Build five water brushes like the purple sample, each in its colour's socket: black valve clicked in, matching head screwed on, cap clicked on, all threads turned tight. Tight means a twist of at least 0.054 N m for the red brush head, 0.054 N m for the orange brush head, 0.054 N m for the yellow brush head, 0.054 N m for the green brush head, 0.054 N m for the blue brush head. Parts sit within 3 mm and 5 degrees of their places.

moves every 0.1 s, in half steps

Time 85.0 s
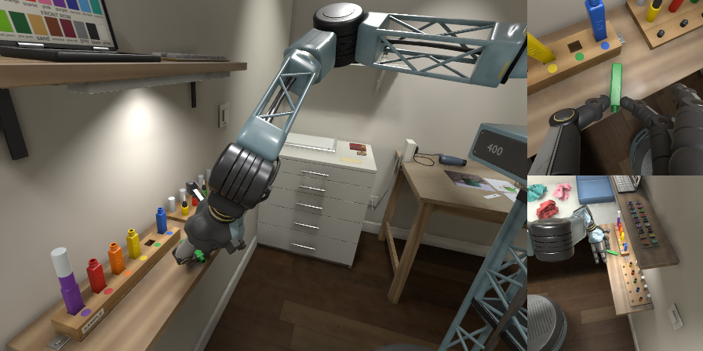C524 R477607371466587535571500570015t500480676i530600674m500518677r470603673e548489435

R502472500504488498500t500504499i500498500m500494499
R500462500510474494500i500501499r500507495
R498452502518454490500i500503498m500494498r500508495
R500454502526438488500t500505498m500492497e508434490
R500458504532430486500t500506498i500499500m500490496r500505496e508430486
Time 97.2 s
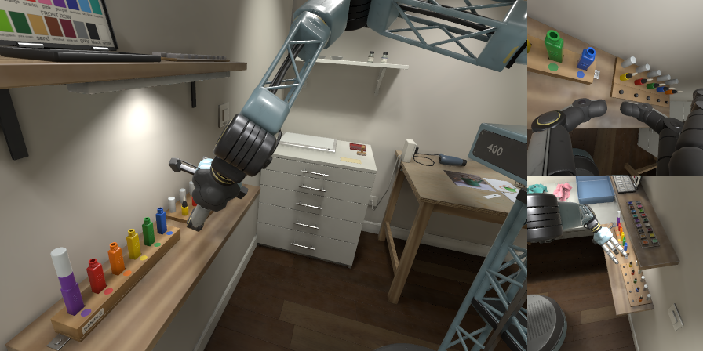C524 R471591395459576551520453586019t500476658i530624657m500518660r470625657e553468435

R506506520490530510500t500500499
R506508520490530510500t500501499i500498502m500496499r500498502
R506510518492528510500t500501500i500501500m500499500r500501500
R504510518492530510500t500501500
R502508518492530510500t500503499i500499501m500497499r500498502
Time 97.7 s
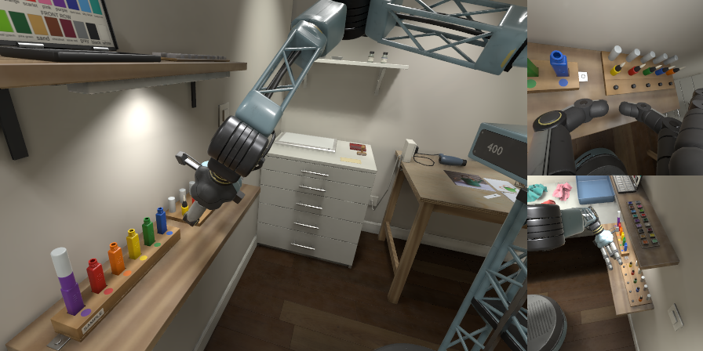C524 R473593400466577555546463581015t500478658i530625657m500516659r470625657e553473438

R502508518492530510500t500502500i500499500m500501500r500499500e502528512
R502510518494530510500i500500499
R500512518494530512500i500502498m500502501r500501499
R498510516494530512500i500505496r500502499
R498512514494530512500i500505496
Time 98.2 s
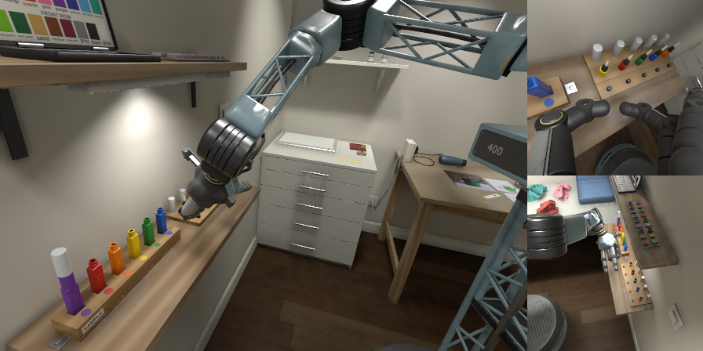C524 R473596404474577557569473568014t500480658i530622660m500517660r470625657e553479440

R496512514494530512500
R494512514496530512500
R492512514496530512500
R490514512496530512500e492530496
R488514510496530512500e492534496
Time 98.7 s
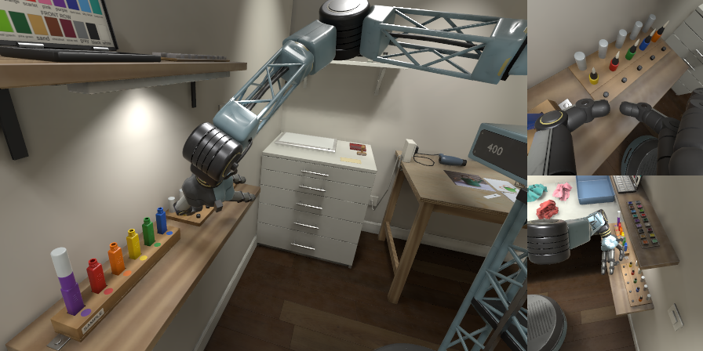C524 R472599408481578560587484547014t500480658i530624658m500517660r470625657e552485440

R486516508498528512500
R482514508498528512500
R482516506498528512500
R482520506500520508500
R482522508500510504500
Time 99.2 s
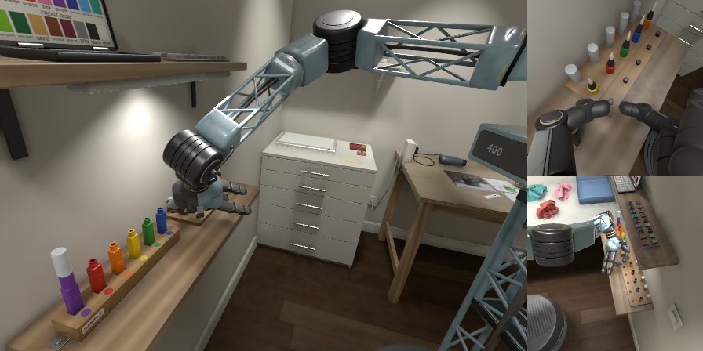C524 R468603410489578562596494526014t500480658i530624658m500517660r470625657e549493437

R488516506
hold
hold
hold
hold
R500504502
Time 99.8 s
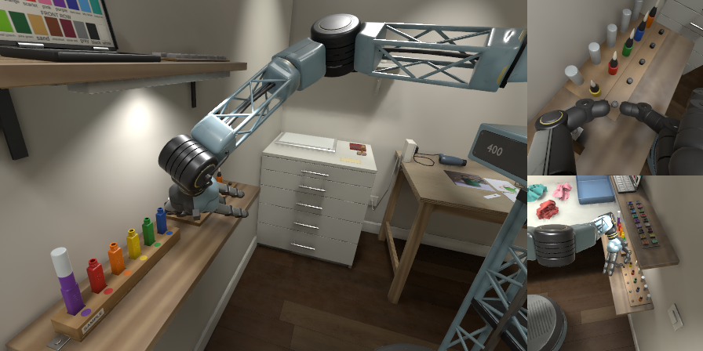C524 R466605411489578562597494524014t500480658i530623658m500517660r470625657e548495436

R502510504
R502514508
R500516508
R500514508
R500510504
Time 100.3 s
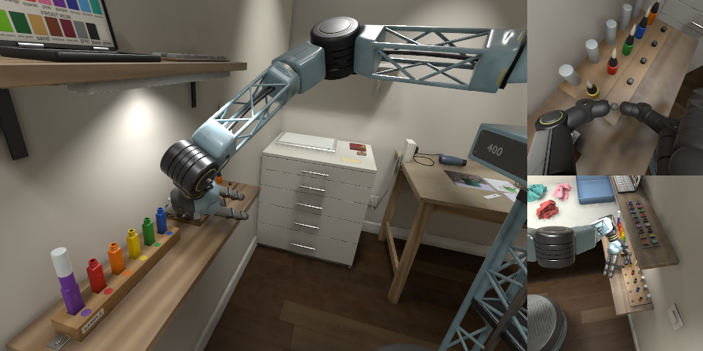C524 R466609412489578562597494525014t500480658i530623658m500517660r470625657e549496436

R500504504
hold
Rt500502500m500498500
Rt500505500m500495500
hold
Rt500504500m500495500
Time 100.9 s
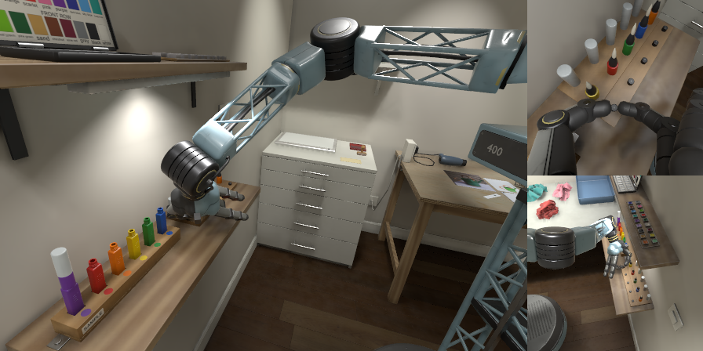C524 R466609413489578562597494525008t500483658i530623658m500514660r470625657e549497436

Rt500504500m500495500
Rt500499500i500501499m500499499
Rt500500499i500499501m500498498r500497502
Ri500498502r500496503
Rt500501499i500498502m500497499r500496503
Ri500498502r500495504
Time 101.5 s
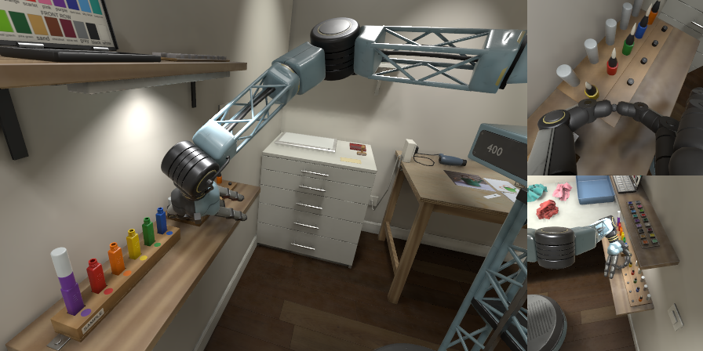C524 R466609413489578562597494525006t500483657i530622660m500512660r470621660e549497437

Rr500495504
Ri500498501
Rr500497502
R500498500t500502499i500499501m500497499r500498502
R500488500i500494504r500497502
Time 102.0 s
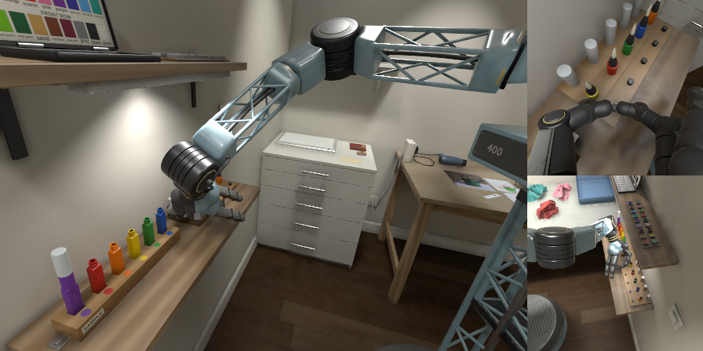C524 R466609413489578562597494525005t500483658i530619662m500512660r470616664e549497436

R500474498i500493505r500496503e504486504
R500452490i500496503e504478504
R500434474i500497502r500497502
R500422446
R501424418
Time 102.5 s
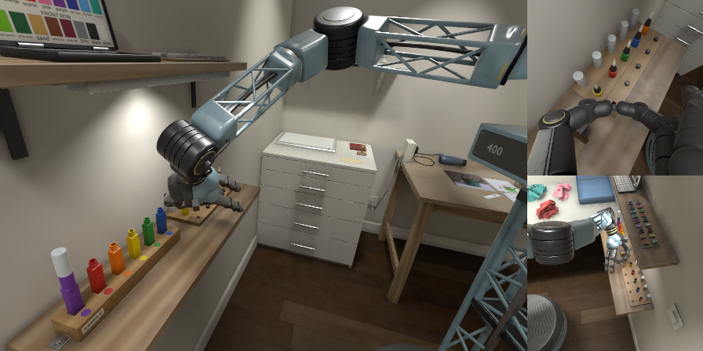C524 R466597408489578562597494525005t500483658i530612667m500512660r470611667e549490436

R493434394e468472446
R485450384502500500500t500503499i500497502m500496498r500498501e460488432
R473468378i500495503r500496503e453504416
R463480378i500494504r500495503
R451488380500500500500t500502499i500498501m500497498r500498502
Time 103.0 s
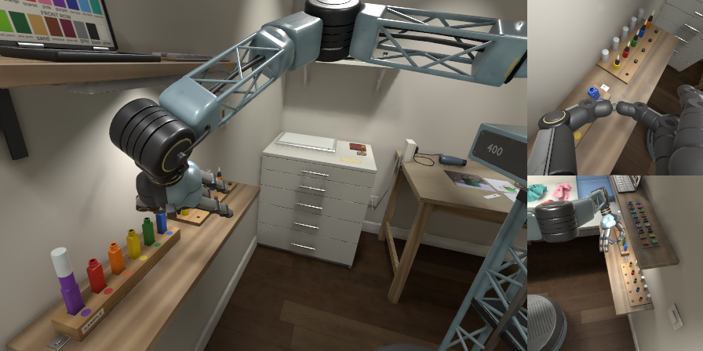C524 R462585379489577562597494525005t500484658i530608670m500512660r470608669e539487418

R441492384i500501500r500501500
R433496392i500503498r500502499
R427498399r500501499e465532386
R427496416t500503499i500499500r500501499e473532394
R434496434i500498501m500496498r500499500e481528408
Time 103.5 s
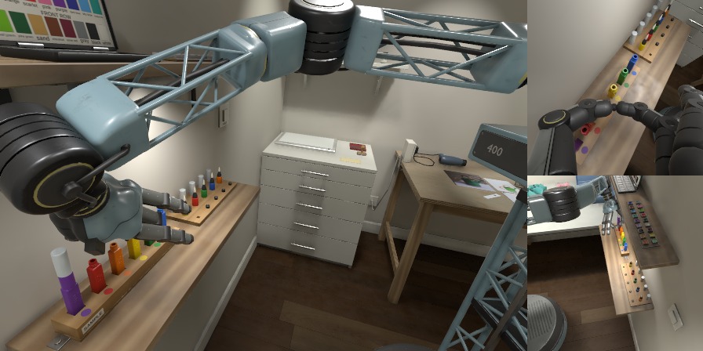C524 R447584354490578562597493524005t500484658i530609669m500512660r470608669e529493388

R452500458i500495503m500495498r500496502
R470506478t500504498i500494504m500494497r500494503
R486506494i500492504r500492504
Rt500503498m500496498
Rt500502499i500501499m500497499r500500501
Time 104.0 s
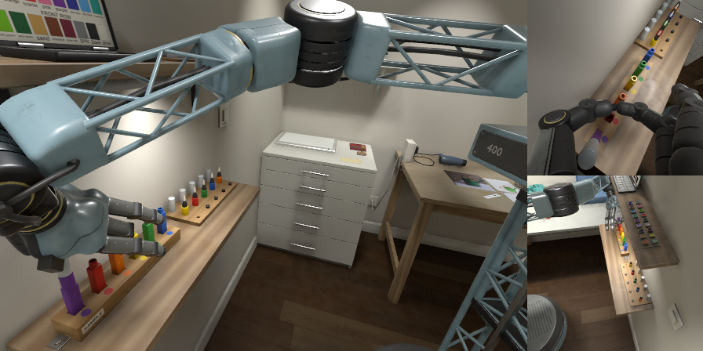C524 R438584346489577562597494524005t500484658i530600674m500512660r470601673e527497378

Ri500506497r500505497
Ri500508496r500507496
Ri500507497r500506496
hold
R500500500
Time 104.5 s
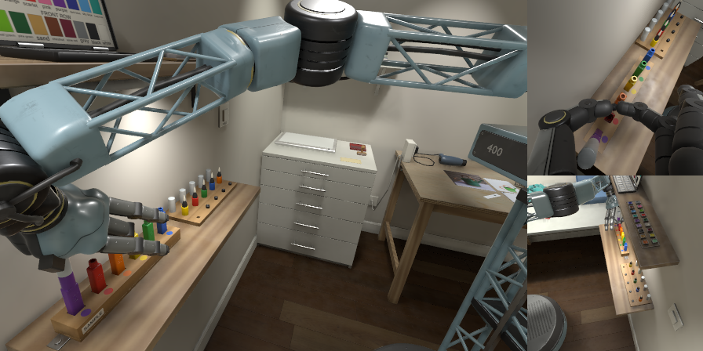C524 R438584346489577562597494525005t500484658i530609669m500512660r470608669e527497379

Ri500503498r500502499
Ri500504497
hold
R500500494
R500500486500500502500
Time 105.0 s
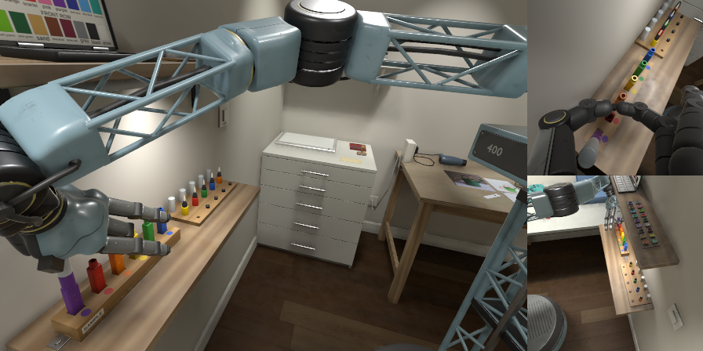C524 R438584346489577562597494525005t500484658i530613666m500512660r470610668e527497378

R500500480
R500500482
R498502486
R500504492
R500504496
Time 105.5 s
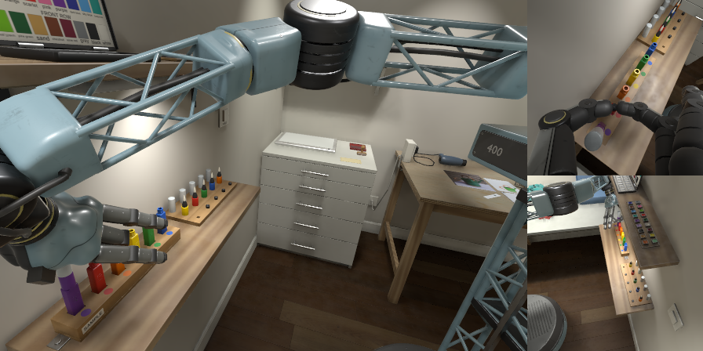C524 R438585342488577562597495525005t500484658i530614666m500512660r470610668e527497375

R500504500
R500506500
R500510500
R500510500
R500510502
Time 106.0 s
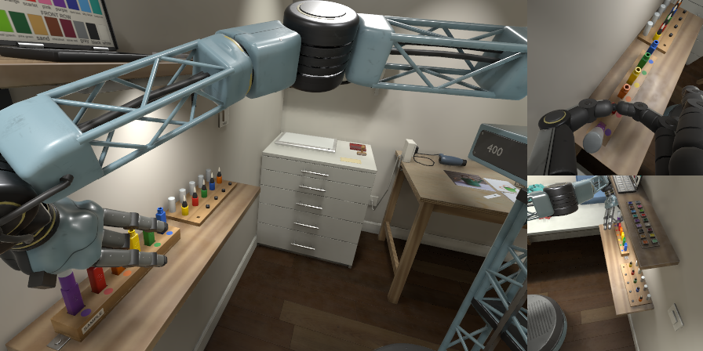C524 R438587342488577562597495525005t500484658i530614666m500512660r470610668e527498375

R500512502
R500516502t500502498i500499501
R502516502t500503498i500498501m500496498r500498501
R502514502i500497502m500495498r500495503
Ri500497502r500493504
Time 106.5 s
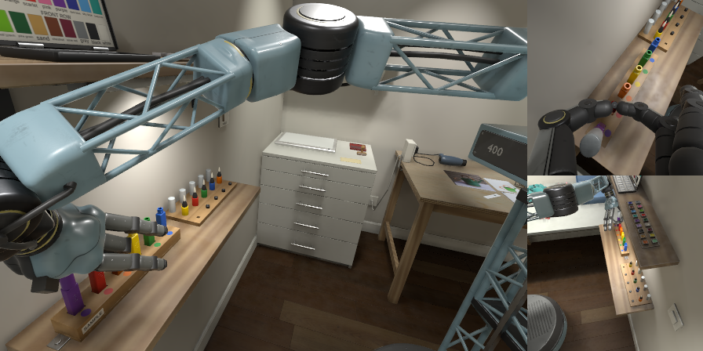C524 R438589342488577562597495525005t500484657i530611668m500512660r470608669e527499374

R500510502t500504498i500494504m500494497r500492505
Ri500493504r500492504
Ri500494504r500493504
Ri500495503r500494503
R500504502t500502499i500499500m500497499r500499500
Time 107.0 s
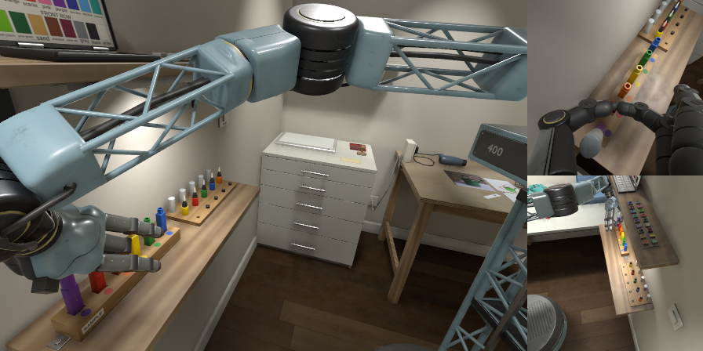C524 R438589342488577562597495525005t500484657i530604673m500512660r470597675e527500374

R500496500t500500501i500502498m500499500r500504498
R500492500t500499500i500504498m500501500
hold
Rt500498500i500503498m500503500r500504498
R500500500t500497500i500509493m500505500r500513492
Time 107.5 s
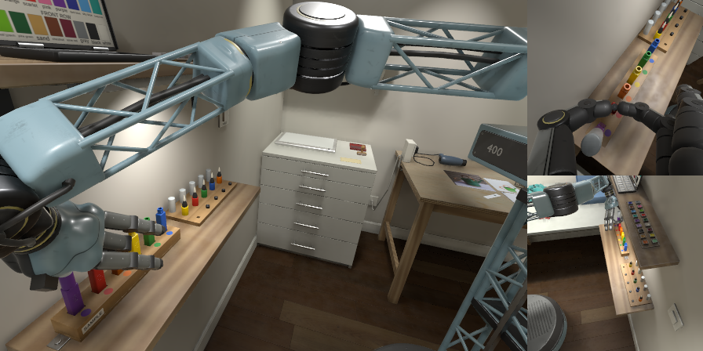C524 R438588342488577562597495525008t500483657i530607670m500514660r470603673e527499375

Ri500511492r500516490
Ri500514490r500516489
Ri500510492r500512491
Rr500508493
R500490502i500504497
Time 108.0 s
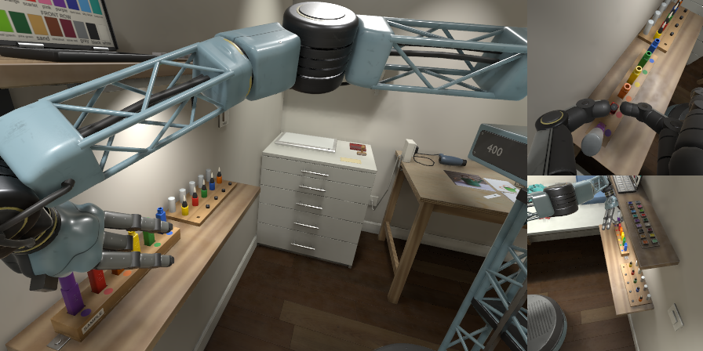C524 R438588342488577562597495525014t500481657i530623659m500518660r470622659e527499374

R502474504
R512468522
R528478550r500501499
R543496576500498498500i500502498
R555506586498494498500e523476614
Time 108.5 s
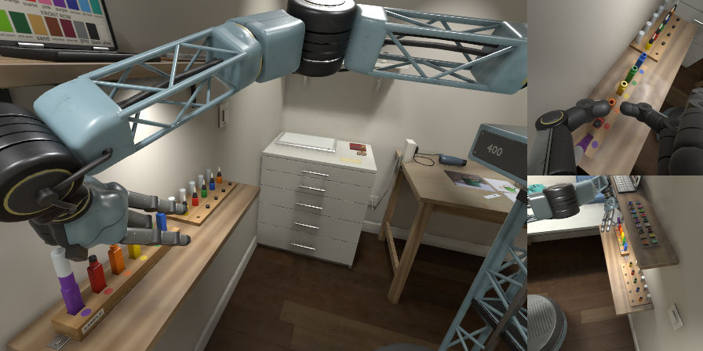C524 R442583350487577562597495526014t500481657i530623659m500518660r470624657e528493386

R565512588498490498500e531480624
R573518592496486496500
R577522597496482496500
R577524597496480496500
R573528599496480496500e561482620
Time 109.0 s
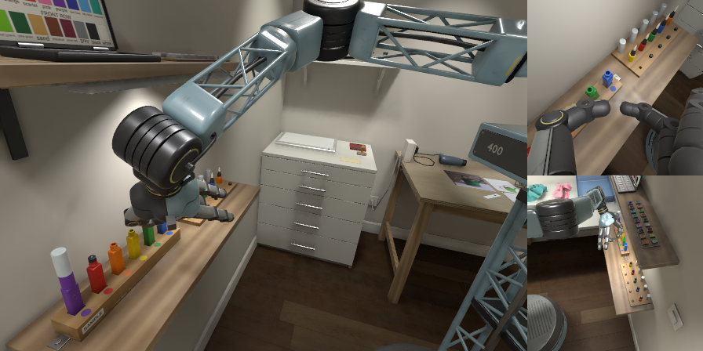C524 R462588376479579557591495541014t500481657i530623659m500518660r470624657e539486418

R567532602496478496500e567486616
R559536610496478496500e571488610
R551536616496476496500e577490607
R535534618496476496500e577492597
R519536622498478498500e575496587
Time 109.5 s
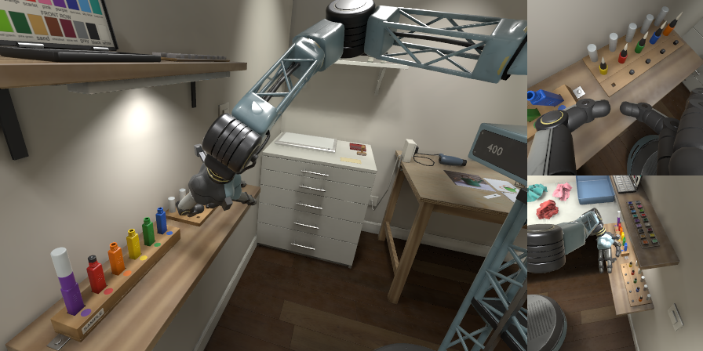C524 R474597404470581550581494559014t500481657i530623659m500518660r470624657e557483446

R503532614498480500500e566496568
R491532598498482500500e552506552
R483528574498488500500e534514534
R484528548
R486520524
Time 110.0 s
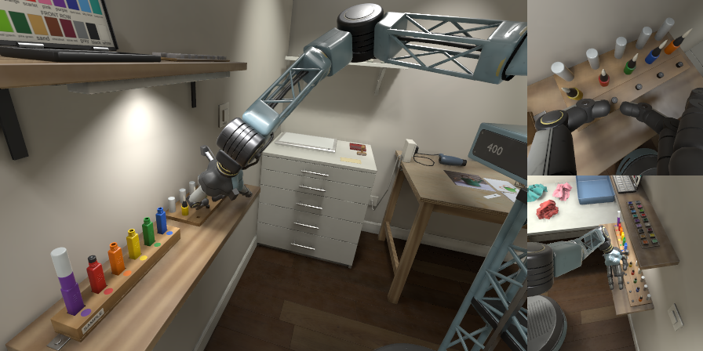C524 R471605424465582545574495567014t500481657i530623659m500518660r470624657e569485458

R494510508
hold
hold
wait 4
R498500498
hold
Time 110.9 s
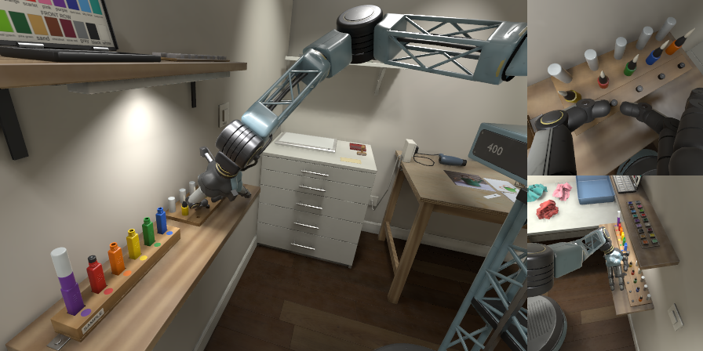C524 R470606425465582545574495567014t500481657i530623659m500518660r470624657e568486458

R500500498
hold
hold
hold
R498504502502498500500
R498508506
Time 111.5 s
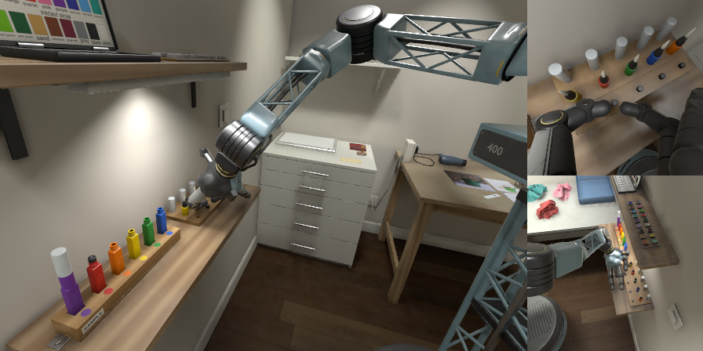C524 R470606424465582545574495567014t500481657i530623659m500518660r470624657e568486457

R496512508
R496514508
R496512506
R496508504
R498504502
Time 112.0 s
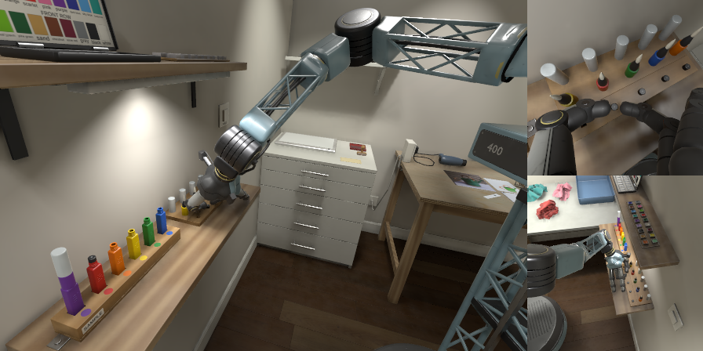C524 R469609426464582546573494568014t500481657i530623659m500518660r470624657e568488457

hold
R500500500
Rt500501500i500502498m500499500
Rt500505500m500495500
hold
Rm500495500
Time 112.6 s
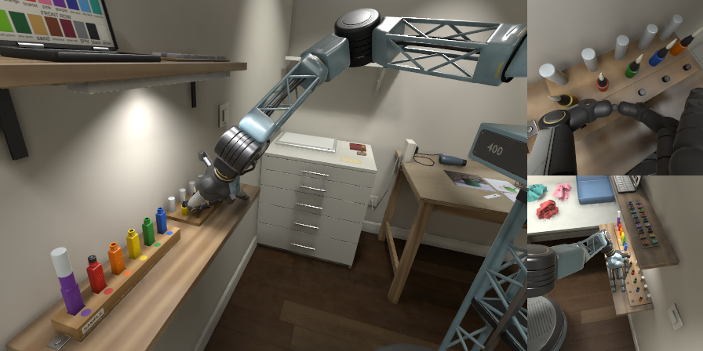C524 R469609426464582546573494568006t500484657i530622659m500514660r470624657e568488457

Rt500503500m500495500
Rt500499500m500499500
Ri500501499m500499499r500497503
Ri500499500r500495504
Rt500501500i500499501m500498499r500494505
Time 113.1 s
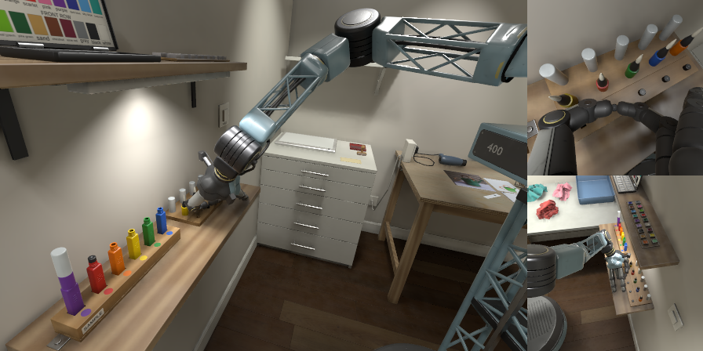C524 R469609426464582546573494568006t500484658i530619662m500512660r470621660e568488457

Rr500494505
Ri500501499
hold
R500494500t500502499i500499501m500496499r500496503
R500482500t500503498i500495503m500496498r500494504
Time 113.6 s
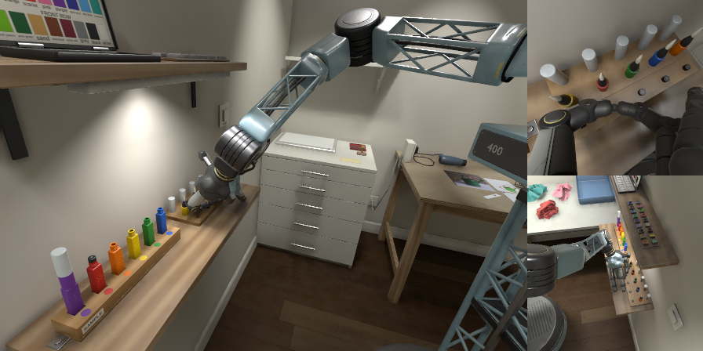C524 R469608426464582546573494568005t500484658i530619662m500512660r470615664e568488457

R500470486500502500500t500502499i500494504m500497499r500493505
R502464462500506500500i500496503
R500460430500508498500i500495504e470488470
R497454404500510498500i500496503r500499500e458486456
R489448392500512500500i500497502e446488442
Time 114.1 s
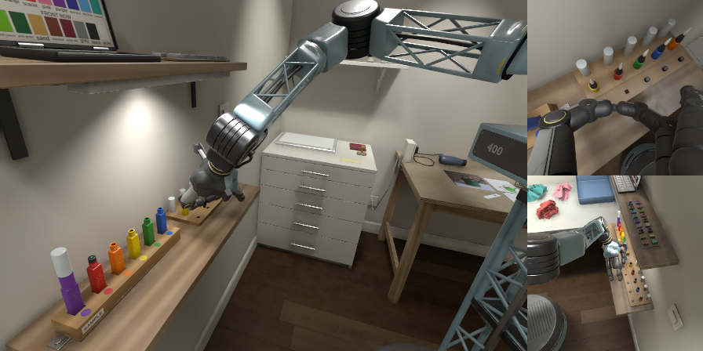C524 R469599414467582547577494564005t500484658i530612667m500512660r470609669e563483452

R481448386500512500500t500503498i500498501m500496498r500498501e441488432
R471454386502510500500i500497502r500496502e437490422
R463460386502510500500i500495503m500495497r500494504e437500418
R457466386500510500500i500494504m500496498r500493504
R451470386500510500500t500502499i500497502m500497499r500498502
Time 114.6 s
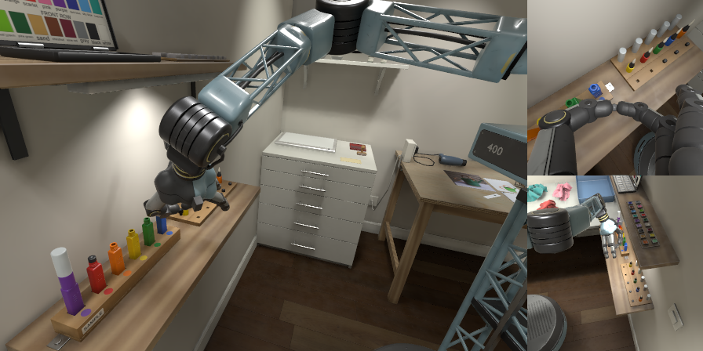C524 R461588383472582550583494555005t500484658i530606671m500512660r470603672e548482433

R447474390500508500500i500500499r500502499
R445478390500508500500i500503498r500505497e445518398
R447482400500506500500i500504497r500505497e453522404
R451490412500504502500
R460494434
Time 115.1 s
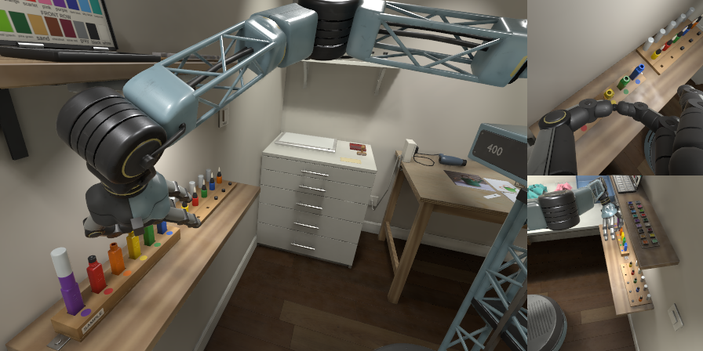C524 R448583358476582552586494550005t500484658i530608669m500512660r470608669e535486408

R476502458500500502500i500502499r500502499
R488506480
hold
hold
hold
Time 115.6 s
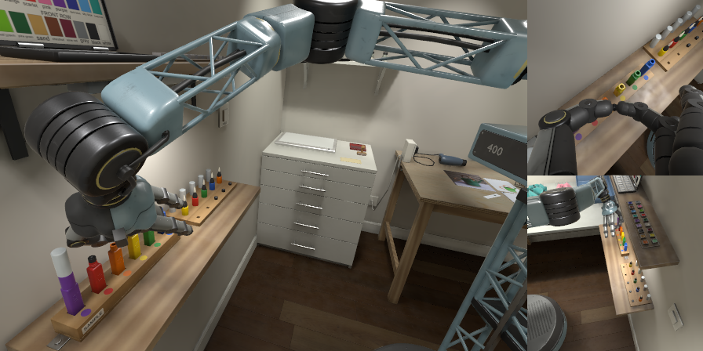C524 R446584353475582552586494550005t500484658i530610668m500512660r470610668e532488401

hold
hold
R492500500
R484500500500500502500
R478500498
R478500498
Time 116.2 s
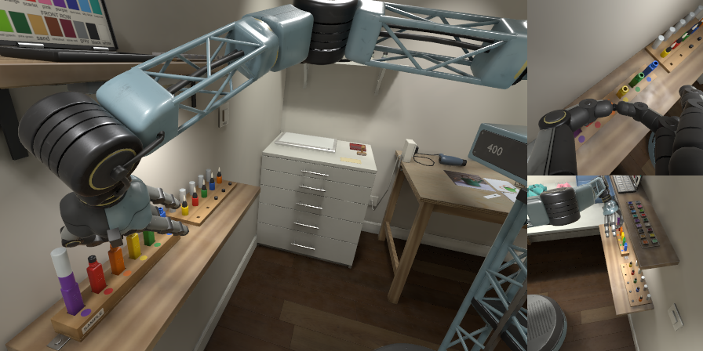C524 R443584353474581552586495550005t500484658i530610668m500512660r470610668e532488400

R484502498
R490504500
R496504500
R498504500
R500506500
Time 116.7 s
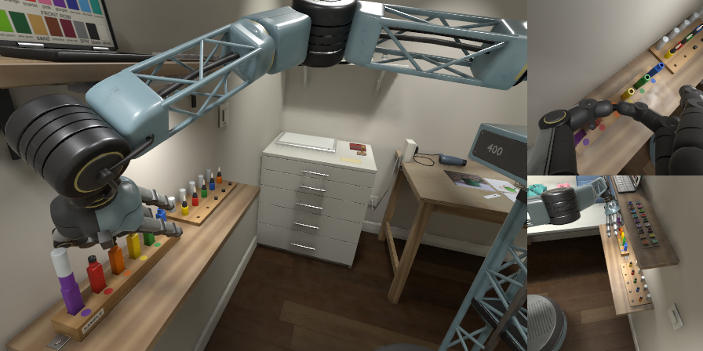C524 R440585353474581552586495551005t500484658i530610668m500512660r470610668e531489398

R500508500
R500510502
R500510502
R500512502
R500514502i500499500m500496498
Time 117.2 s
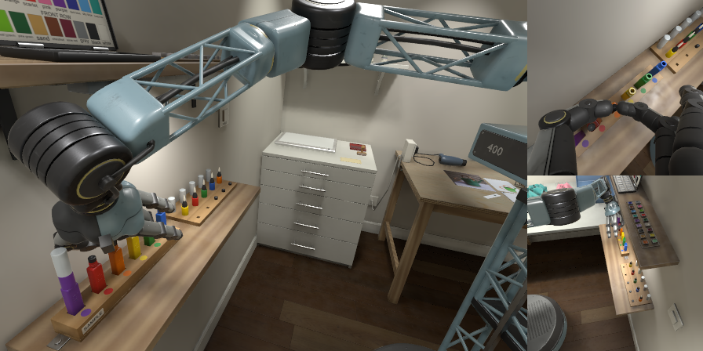C524 R440587353474581552586495551005t500484658i530610668m500512660r470610668e531490398

R500516502t500503499i500497501r500499501
R500516502i500495503m500495498r500497501
Ri500494504m500495497r500496502
Rt500504498i500494504m500494497r500496503
Ri500492504r500492504
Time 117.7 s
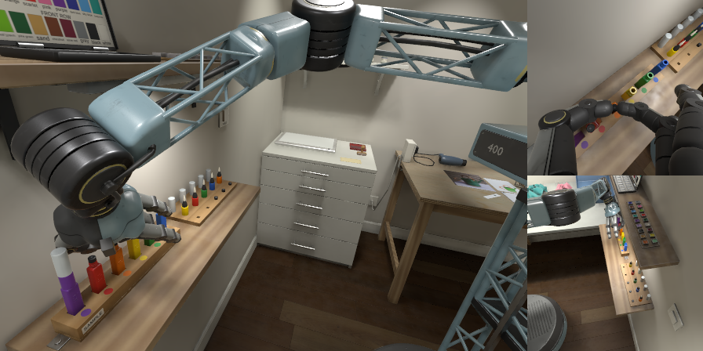C524 R440588353474581552586495551005t500484657i530604672m500512660r470607670e531491398

Ri500493503r500493504
Ri500494503m500494498r500497502
R500504500t500502499i500499500m500497499r500503499
R500498500t500500501i500504498m500499500r500504498
R500494498t500499500m500501500
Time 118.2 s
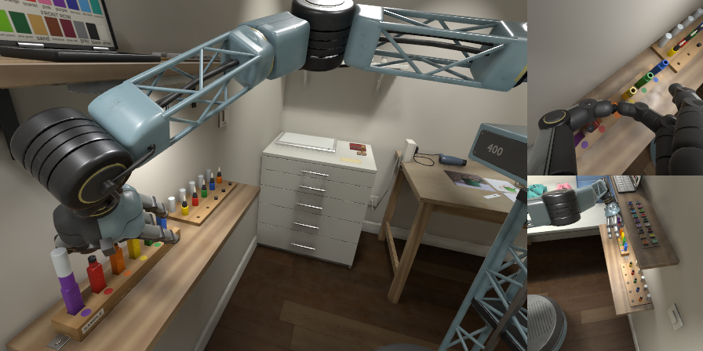C524 R440588353474581552586495551005t500484657i530598674m500512660r470604673e531491398

hold
Rt500498500m500502500
R500498500t500497500i500510495m500504500r500508494
Ri500516490m500504500r500513491
Ri500518488r500514490
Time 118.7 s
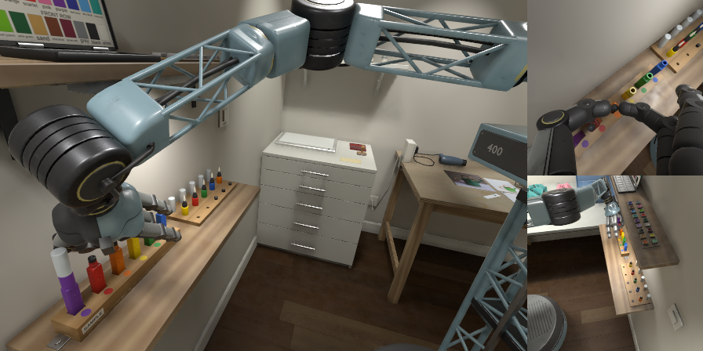C524 R440587353474581552586495551011t500482658i530609669m500516660r470611668e531490398

Ri500513490r500512491
Rt500499500i500509493r500508493
R500490502i500505496
R502474506r500503497e504492512
R520468522500498500500i500501499
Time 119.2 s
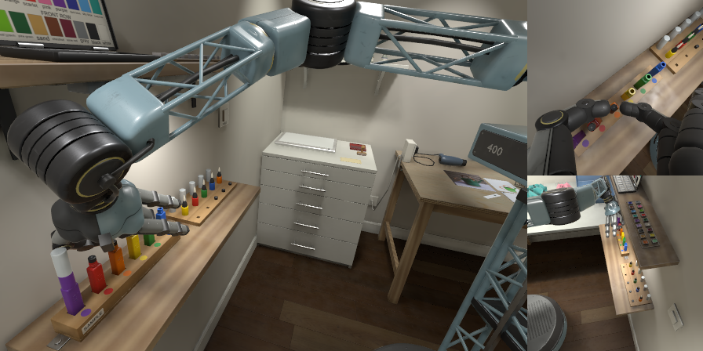C524 R440585353474581552586495551014t500481657i530624657m500517660r470623658e531489399

R552480550498494498500
R573494575498492498500
R581504591498494498500i500502498
R577510597500494498500e553474604
R573518602500494496500e557482602
